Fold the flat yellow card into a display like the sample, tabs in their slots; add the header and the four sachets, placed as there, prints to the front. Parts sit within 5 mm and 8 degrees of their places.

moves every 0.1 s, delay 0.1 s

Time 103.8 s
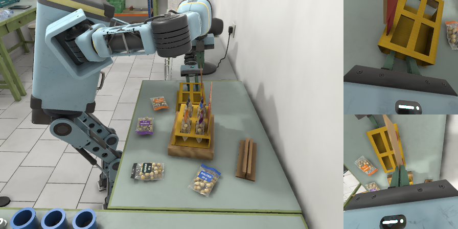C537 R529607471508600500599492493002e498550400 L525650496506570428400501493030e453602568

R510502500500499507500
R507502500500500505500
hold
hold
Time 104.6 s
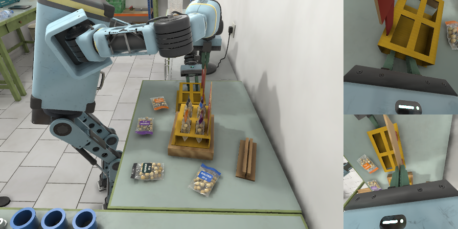C537 R533608471501600500600500493002e499551402 L525650496506570428400501493030e453602568

R501516500
R501518500
R501518500
R501514500
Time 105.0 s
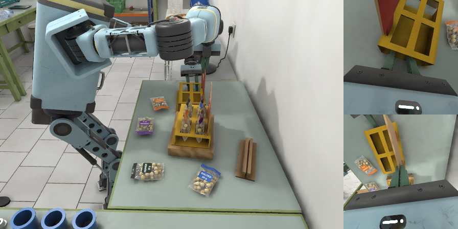C537 R533615471500600500600500493002e500555402 L525650496506570428400501493030e453602568

R501510500
hold
hold
hold
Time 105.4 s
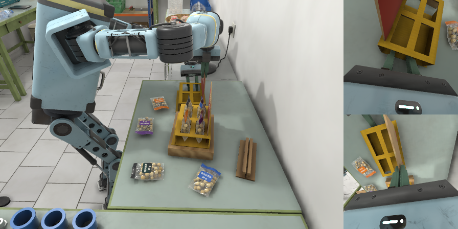C537 R533618471500600500600500493002e500556402 L525650496506570428400501493030e453602568

R501500500500500500522 L499509502
R501498500 L499507502
R501491500 L499502504
R501483501501500500500 L499497507
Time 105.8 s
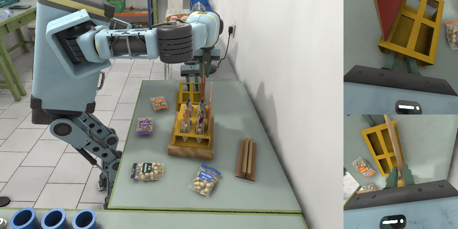C537 R533617471501600500600500493023e500556402 L525650496506570429400500493030e452602568

R504471502505499498500 L499490513
R507460503511498495500e490488485 L498483518
R512451504520498490500e483492472 L498478524501500499500
R516450506526498486500e479500465 L500472526502500498500
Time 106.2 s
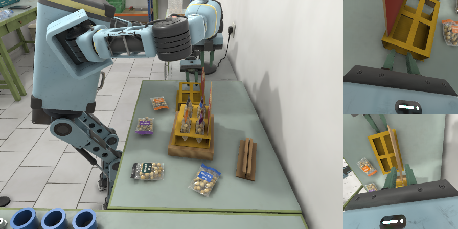C537 R536600473509598517600492494024e495551395 L525643504506571430400501492030e452600576

R516458505524498487500e482505470 L504463525504500494500
R512471503518498490500e488505481 L509453522506501490500
R506486502509499495500 L512448520509501487500e502466521
R502496501 L514442518511501484500e503461517
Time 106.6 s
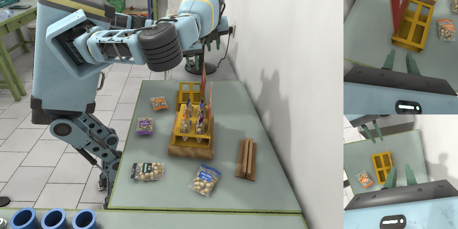C537 R541587474522588543598479493024e490553386 L528624514516576436401515494030e452589587

R501501501501500500500 L515441517512501484500e503460512
R500502500 L515440517513501484500e503459507
L515441517514501485500e502459504
L515439516514502485500e502458500
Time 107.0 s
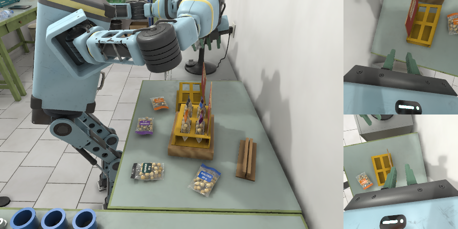C537 R541586474522587544598479493024e489553386 L534598521534580451408539501030e453571591

L514441517514502486500e502459496
L514439517515502487500e499458493
L513441516515502488500e499459489
L512447515514501489500e498463488
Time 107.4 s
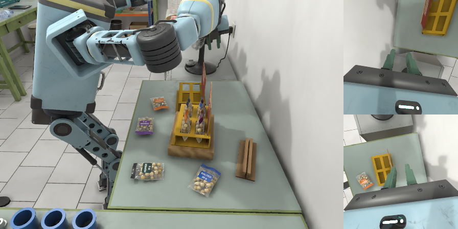C537 R541587474522587543598479493024e489553386 L540573528549581468418555514030e453553588

L510459511511501491500
L506474508507501494500
L504489504
L502496501501500499500
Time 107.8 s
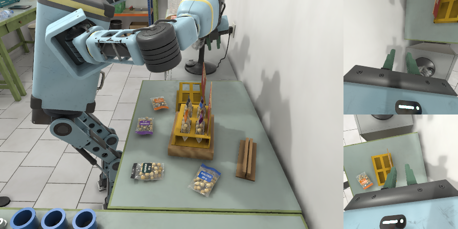C537 R541587474522587543598479493024e489553386 L543560532556579476423560522030e452546585

hold
hold
hold
hold
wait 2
